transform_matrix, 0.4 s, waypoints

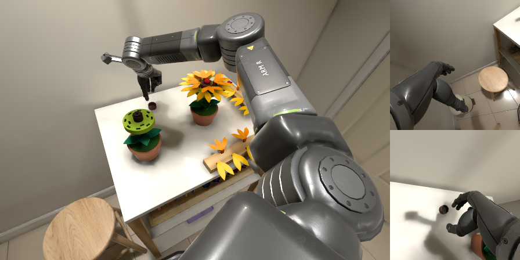R 609 -380 906, -8 7 -99, 64 -76 -10, 46, tips 15 16 124, 24 78 125, 7 78 125, -10 40 66, -22 39 59. L 416 260 1095, 0 -1 -100, -99 17 0, 96, tips 15 12 123, 21 -106 124, 4 -106 125, -13 -107 122, -28 -104 102. Base. Head -47 46. Camera 74 -59 1363, 43 -51 -75, -73 -69 4
right matrix: 0.768 0.636 -0.075 0.609 0.641 -0.765 0.068 -0.380 -0.015 -0.100 -0.995 0.906; gripper: 0.046; thumb: 0.015 0.016 0.124; index: 0.024 0.078 0.125; middle: 0.007 0.078 0.125; ring: -0.010 0.040 0.066; little: -0.022 0.039 0.059
left matrix: -0.165 -0.986 0.002 0.416 -0.986 0.165 -0.005 0.260 0.005 -0.003 -1.000 1.095; gripper: 0.096; thumb: 0.015 0.012 0.123; index: 0.021 -0.106 0.124; middle: 0.004 -0.106 0.125; ring: -0.013 -0.107 0.122; little: -0.028 -0.104 0.102
base: 0.000 0.000 0.000
head: -0.815 0.804

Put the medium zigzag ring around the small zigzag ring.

right matrix: 0.853 0.519 -0.063 0.634 0.523 -0.846 0.103 -0.402 0.000 -0.120 -0.993 0.849; gripper: 0.047; middle: 0.006 0.078 0.125
left matrix: -0.166 -0.986 0.001 0.416 -0.986 0.166 -0.006 0.260 0.006 -0.002 -1.000 1.095
head: -0.814 0.804
